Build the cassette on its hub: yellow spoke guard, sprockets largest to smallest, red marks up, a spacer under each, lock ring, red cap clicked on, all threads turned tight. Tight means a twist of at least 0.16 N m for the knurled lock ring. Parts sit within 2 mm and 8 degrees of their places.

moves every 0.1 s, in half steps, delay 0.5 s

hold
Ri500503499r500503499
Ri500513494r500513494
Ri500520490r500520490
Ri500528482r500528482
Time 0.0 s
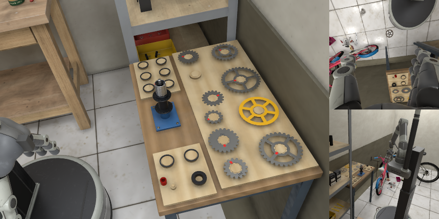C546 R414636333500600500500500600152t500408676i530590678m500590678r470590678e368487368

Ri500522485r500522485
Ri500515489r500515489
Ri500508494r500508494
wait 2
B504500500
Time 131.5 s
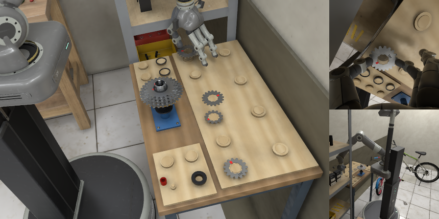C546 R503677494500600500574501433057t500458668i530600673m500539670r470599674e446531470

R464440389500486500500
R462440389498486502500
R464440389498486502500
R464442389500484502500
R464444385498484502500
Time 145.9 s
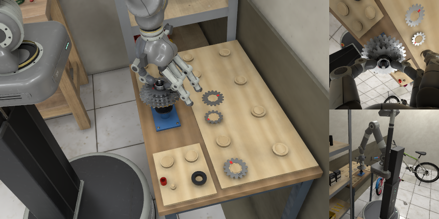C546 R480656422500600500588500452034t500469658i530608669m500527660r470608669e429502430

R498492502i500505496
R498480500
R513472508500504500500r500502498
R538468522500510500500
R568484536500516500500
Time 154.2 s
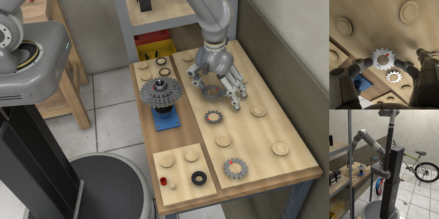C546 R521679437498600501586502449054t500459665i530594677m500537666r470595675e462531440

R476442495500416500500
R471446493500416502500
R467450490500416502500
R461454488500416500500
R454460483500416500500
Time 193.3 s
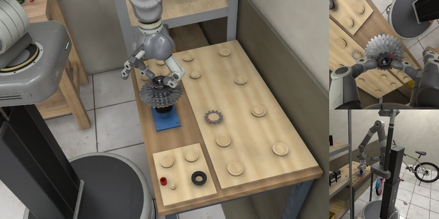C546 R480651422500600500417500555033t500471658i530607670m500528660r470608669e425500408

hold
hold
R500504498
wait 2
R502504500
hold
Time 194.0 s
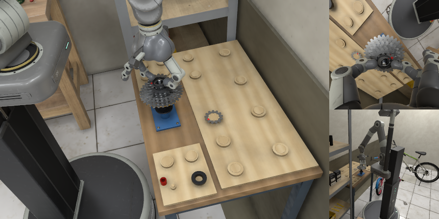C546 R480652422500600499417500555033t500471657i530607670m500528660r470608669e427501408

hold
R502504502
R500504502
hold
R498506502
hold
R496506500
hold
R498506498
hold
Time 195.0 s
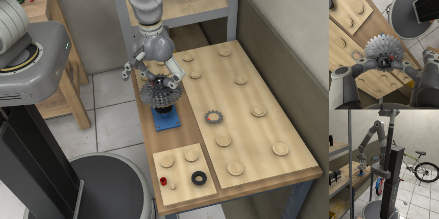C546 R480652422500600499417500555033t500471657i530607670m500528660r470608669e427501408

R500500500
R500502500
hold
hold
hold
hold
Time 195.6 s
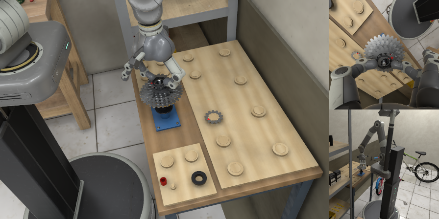C546 R480652422500600499417500555033t500471657i530607670m500528660r470608669e427501408

R498500498
R498496498
R498494500
hold
hold
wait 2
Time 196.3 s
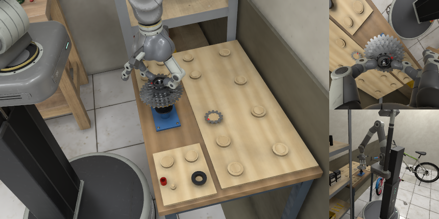C546 R480652422500600499417500555033t500471657i530607670m500528660r470608669e426501408

hold
hold
R502502500
R502506500
R502508500
hold
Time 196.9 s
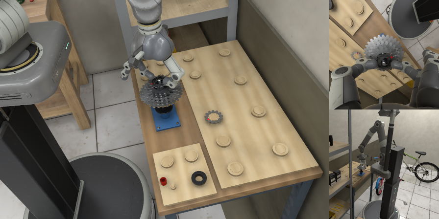C546 R479651422500600500417500555033t500471658i530607670m500528660r470608669e426500408

R500504500
R500506498
hold
R502506498
R502506500
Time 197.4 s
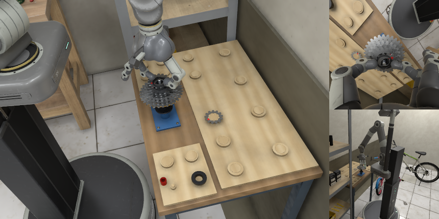C546 R480652422500600500417500555033t500471657i530607670m500528660r470608669e427501408

hold
R502506502
R502506504
R500500500
hold
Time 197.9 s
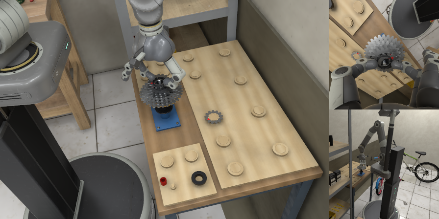C546 R480652422500600499417500555033t500472657i530607670m500528660r470608669e427501408

hold
hold
hold
hold
R500496500
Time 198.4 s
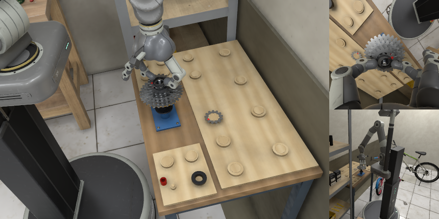C546 R480652422500600499417500555033t500471657i530607670m500528660r470608669e427501408

R500492500
hold
hold
hold
hold
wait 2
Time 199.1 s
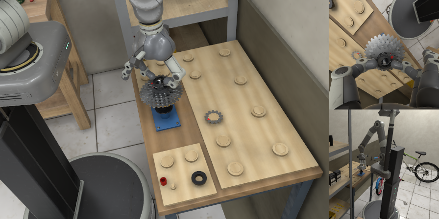C546 R480651422500600500417500555033t500471658i530607670m500528660r470608669e426500408

hold
hold
R498504498
R498508498
hold
R502504500
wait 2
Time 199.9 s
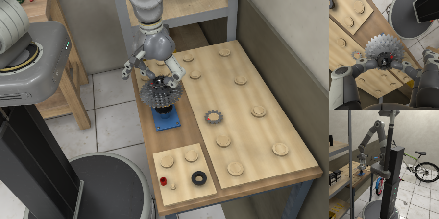C546 R480651422500600500417500555033t500471658i530607670m500528660r470608669e426500408

R502502502
hold
R498504502
hold
R496504500
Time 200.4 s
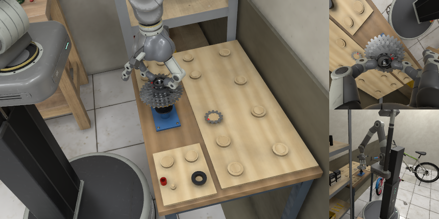C546 R480652422500600500417500555033t500471657i530607670m500528660r470608669e427501408

R496504498
hold
R498504496
R500504496
hold
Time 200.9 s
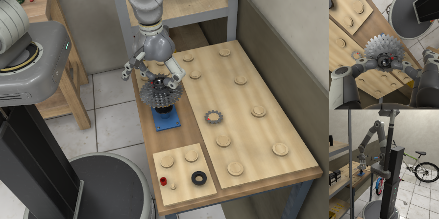C546 R480652422500600499417500555033t500471657i530607670m500528660r470608669e427501408

R502504498
R504504498
R504504500
hold
R502504502
R500504502
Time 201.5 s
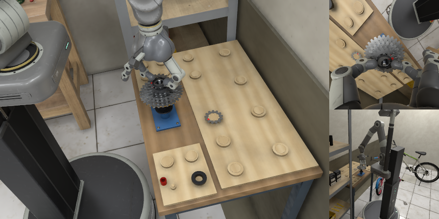C546 R480652422500600500417500555033t500471657i530607670m500528660r470608669e427501408

hold
R498506500
hold
R500500500
R500502500
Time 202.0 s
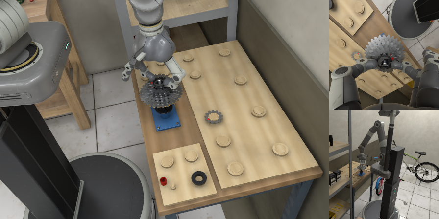C546 R480652422500600499417500555033t500472657i530607670m500528660r470608669e427501408

hold
hold
hold
hold
R500498502
R500494502
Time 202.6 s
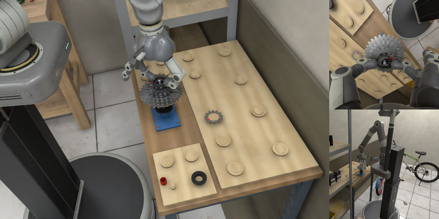C546 R480652422500600499417500555033t500471657i530607670m500528660r470608669e427501408

hold
R500498500
hold
hold
hold
hold
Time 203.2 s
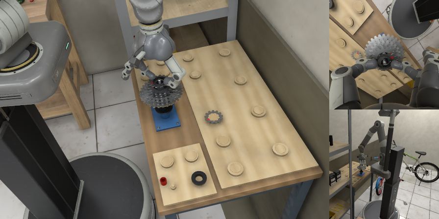C546 R480651422500600500417500555033t500471658i530607670m500528660r470608669e426501408

hold
R500488500
R500476504
R495466524500494500500
R489470547500488500500
R484506573500484500500
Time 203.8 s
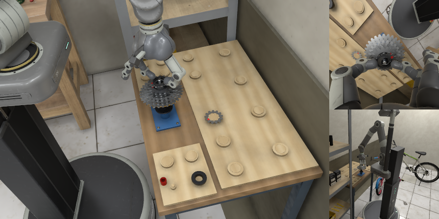C546 R480651422500600500417500555033t500471658i530607670m500528660r470608669e426501408

R480546588500480502500
R480570592500480502500
R478578590500482500500
R475582582502488498500
R472584569502496498500
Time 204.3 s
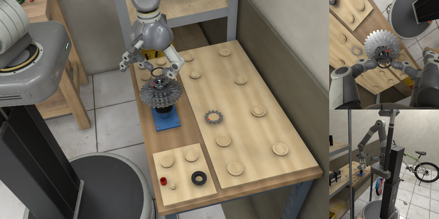C546 R479645428500600500414500551033t500471658i530607670m500527660r470608669e420498411

R470578535500514498500
R466568502500530498500
R472556485502530498500
R484548482502522498500
R493536489500510500500
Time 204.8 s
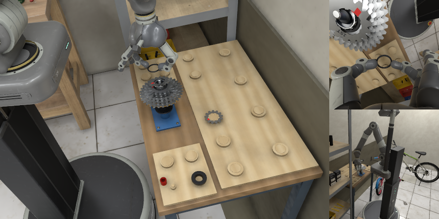C546 R473663452499600499407500537033t500471658i530607670m500527660r470608669e439507421

R498522498
R500512500
R500508498
R500504498
R500504500
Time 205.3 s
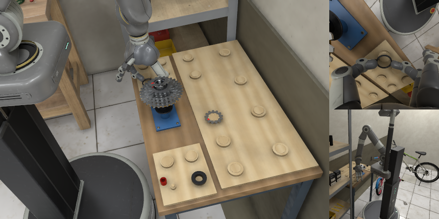C546 R466682454500600500416500554032t500471658i530607670m500527660r470608669e449516438

hold
R500502500
hold
hold
hold
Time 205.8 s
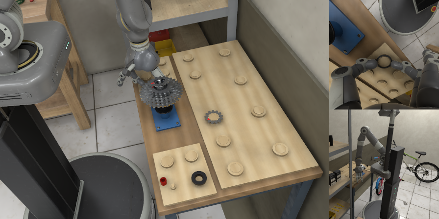C546 R465685454500600499417500555032t500471658i530607670m500527660r470608669e451519441

Rt500501500m500497499
Rt500501500m500499500
Rt500499500m500501500
Rt500497500m500503500
Rt500495500m500505500
Rt500493500i500504497m500506500r500504498
Ri500510493r500510493
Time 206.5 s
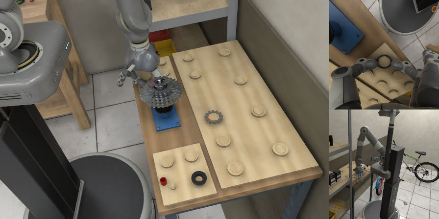C546 R465686454500600499416500555033t500471658i530607670m500527660r470608669e451520442

Ri500513490r500512491
Ri500512491r500511491
Ri500508493r500508494
R500498500i500505496r500505496
Rr500503498
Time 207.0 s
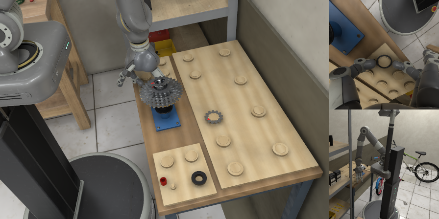C546 R465686454500600499416500555042t500466658i530609669m500532660r470610668e451520442

R500492500
R500482500
R500470514500508500500
R502460540500522500500i500501500
R507446549500540500500t500497506m500505509
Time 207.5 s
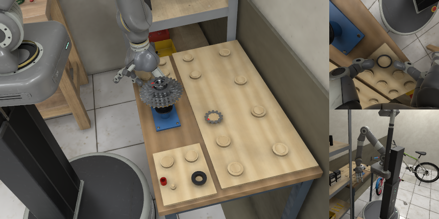C546 R465686454500600499417500555046t500464658i530623658m500534660r470623658e451520442

R509428531500562500500t500493510
R510412501500576500500m500506509e429446468
R509406471500578500500m500503504e418444459
R513410451500578498500t500497501m500500499e414450458
R517420437497580494500t500501498
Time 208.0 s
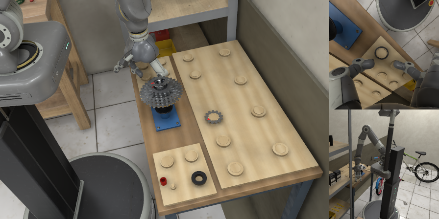C546 R466678460500600499424500565047t500464658i530625657m500534660r470625657e447515439

R520434428493580491500
R525448418493580489500
R528464413493578487500
R527478416494570485500
R526488428494558485500
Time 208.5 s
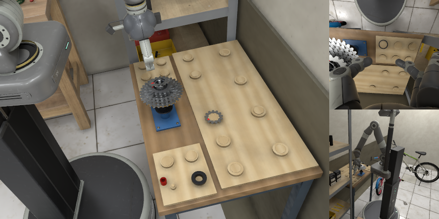C546 R469654455502600499486501599060t500456668i530624658m500540669r470625657e426501431

R521498442494546485500
R513508457491532487500
R506516479489516487500
R503516494491504491500
R500508500494500495500
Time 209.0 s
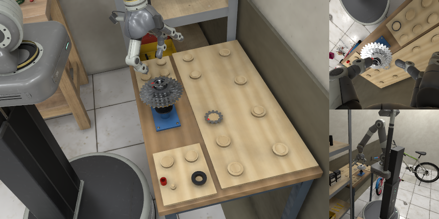C546 R476643433510599490556503583057t500459665i530624658m500540668r470625657e411495425

hold
hold
hold
hold
hold
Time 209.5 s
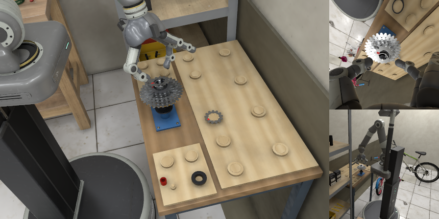C546 R479645425517597482572500569057t500458665i530624658m500540668r470625657e413496427

hold
R500502500500506500500t500502498m500499500
R502504500498514500500t500502500i500499500m500495499r500499501
R502506500496524502500t500501499i500501499m500498496r500500499
R504508500496532502500t500500501i500501499m500498499
R504510500496534502500t500504500i500501499m500495499r500498502
R504510498496534502500t500500501i500503497m500500499r500503497
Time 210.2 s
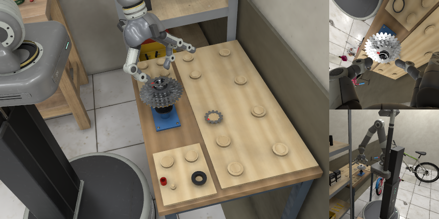C546 R479645425518596481572501570057t500458665i530624658m500540668r470625657e413496427

R502508498498526502500t500502500i500501499m500497498r500503498
R502504500498516500500t500498498i500504496m500503499r500504496
R498502500498508500500t500499498i500505496m500503500
hold
hold
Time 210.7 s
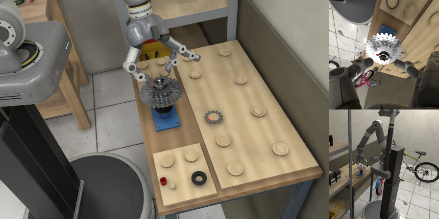C546 R479647425512596474586503550052t500461664i530621660m500536666r470620661e418498432

hold
hold
hold
hold
R500506500
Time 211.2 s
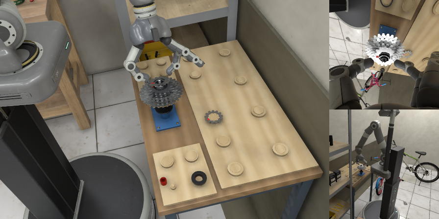C546 R479648425507595471593505537052t500461662i530623659m500537665r470624657e421500434

R500514500
R500516500
R500514500
R500510500
R500506498
hold
R500502500
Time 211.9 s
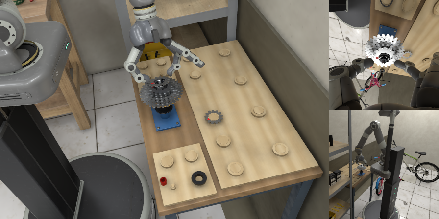C546 R479650425507595471593505537053t500461662i530625657m500537665r470625657e423500435

Rt500501500m500499500
R500502500t500503499i500497503m500495499r500497503
Rt500504499i500493506m500494499r500493506
Ri500493506r500493506
Rt500503499i500492506m500495499r500492506
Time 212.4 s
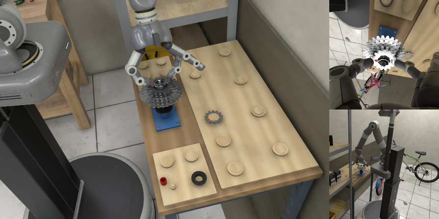C546 R479652425507595471593505537053t500461662i530625657m500538665r470625657e424501436

Rt500503499i500492506m500495499r500492506
R500500498502502500500i500492506r500492506
R498496498506504501500i500492505m500495498r500492505
R500494496512508501500t500503499i500492505r500492505
R501492492520512504500i500492505r500492505
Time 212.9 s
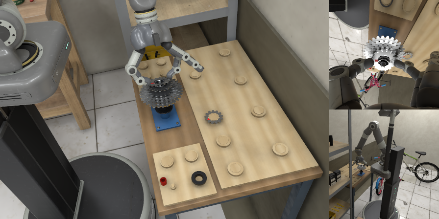C546 R479652425507595471593505537049t500462662i530620661m500535664r470619661e425501436

R503490490528516505500i500492505r500492505
R503492488530518503500i500492504r500492505
R503496488526516503500
R503498492518512502500
R503500494512506501500i500496501r500499500
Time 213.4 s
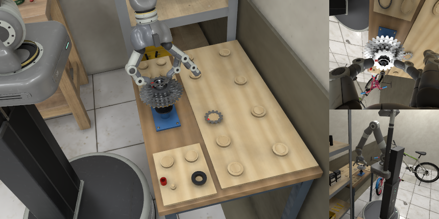C546 R479652425506597475594503534049t500462661i530608670m500535664r470608669e424501433

R502500498506502501500
R500500500502502500500
Ri500499501r500498501
hold
hold
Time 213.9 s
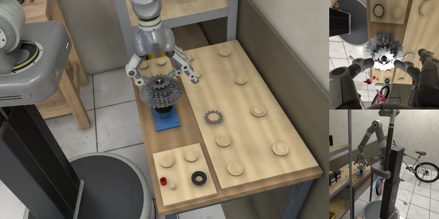C546 R480650423500600497598500521049t500462661i530598675m500535664r470598675e424499422

R500502498502500500500
R500506498504498500500
R500506498
R500504498502500500500
R500502500
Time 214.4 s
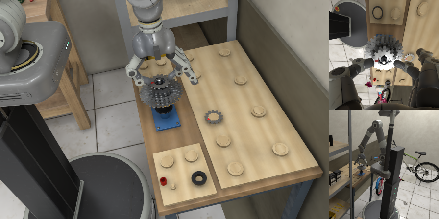C546 R480650422500600499598500519049t500462661i530595676m500535664r470596676e424499421

R502502500
hold
R500502502
hold
R498500500
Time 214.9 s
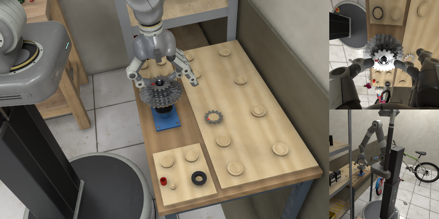C546 R480651422500600502598500520049t500462661i530594677m500535664r470596676e425500420

hold
R498502500
R500502498
hold
hold
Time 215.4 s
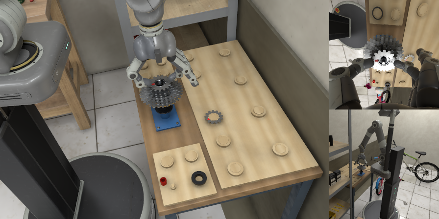C546 R480652422500600502598500520049t500462661i530594677m500535664r470596676e426500420

R500502500
R500504500
R500506500
R500506500
hold
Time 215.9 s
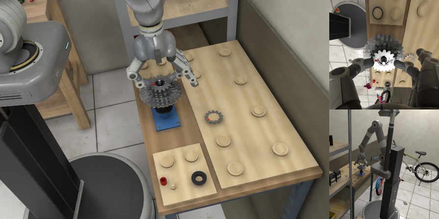C546 R480652422500600502598500520049t500462661i530594677m500535663r470596676e426500420

hold
Rt500504498i500501500
Rt500503499i500508496m500497500r500507496
R500496500t500499503i500517491m500501503r500520488
R500494500t500497504i500528482m500504504r500520488
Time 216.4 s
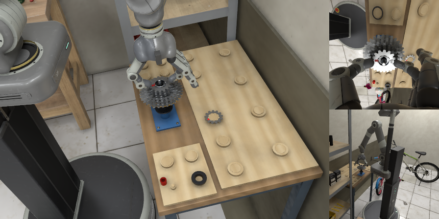C546 R480653422500600502598500520049t500462661i530594677m500535663r470596676e427500420

R500494500m500505505r500516489
R500496500t500497502i500512491m500504503r500514489
R500496500t500499501i500505495m500502501
R500494500
Rr500502498
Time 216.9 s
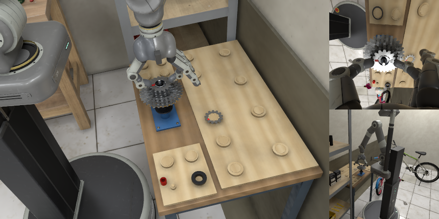C546 R480652422500600502598500520050t500462662i530605671m500536665r470607670e427500420

hold
Rt500499501
Rt500499500
hold
hold
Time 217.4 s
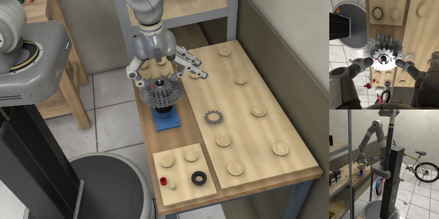C546 R480651422500600502598500520058t500459666i530623658m500540669r470625657e425500420

R500496500
R500492500
R500484500498500500500
R498476504496500500500
R493480529496504500500
R489496559498508500500t500502498m500496494
R487530583500512502500t500505492m500495492
R482566593500516502500m500495493
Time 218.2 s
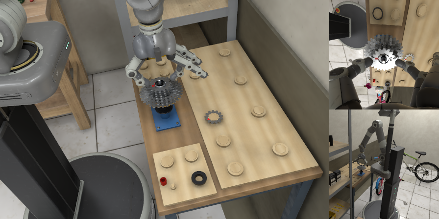C546 R480650422500600502598500520059t500458666i530624657m500540669r470625657e424499420

R480584592500518500500
R476588588500520498500
R466580567502530498500t500500501
R459570542502538498500t500499505i500498502m500496498r500498502
R460558518502536498500t500498504i500501500m500500499r500501500
